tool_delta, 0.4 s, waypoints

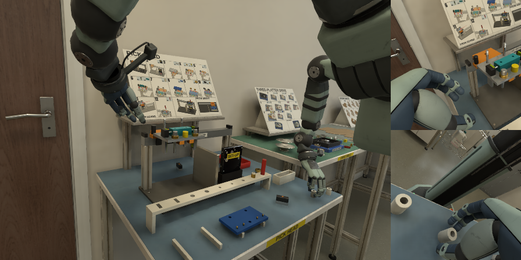R 472 379 779, 1 100 0, 10 0 -99, 30, tips 12 18 105, 20 61 105, 5 61 105, -8 34 55. L -131 89 524, 47 82 33, 59 -1 -81, 30, tips 12 -18 104, 20 -61 105, 6 -61 105, -9 -34 55. Base. Camera 401, 1 21 98, 100 -5 0

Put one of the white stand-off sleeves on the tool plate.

R500500500500500500482t500508500i500489500m501491500r500500500 L500500500500500500501t500500500i500500500m500500500r500500500 B500500500
